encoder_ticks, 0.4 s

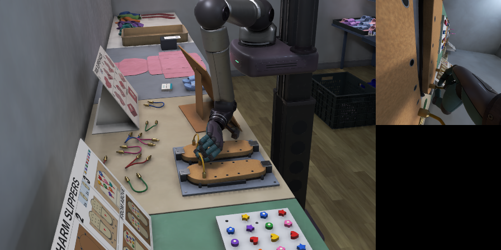R joints -51 80 -2 117 -8 -86 -66, 351 347 55, 80 27 -53, -26 96 9, 1, tips 17 35 106, 18 59 107, 6 44 71, -10 42 61, -21 40 56. Torso joints 824. Base. Camera 495 1451 689, -10 -90 -42, -99 13 -4
1470,2956,2027,3382,1955,1072,1302,1,17,35,106,18,59,107,6,44,71,-10,42,61,-21,40,56,824,0,0,2048

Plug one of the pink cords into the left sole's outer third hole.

1456,2952,2039,3414,1971,1050,1286,12,17,28,107,18,66,108,6,44,74,-10,41,64,-21,40,58,825,0,0,2048
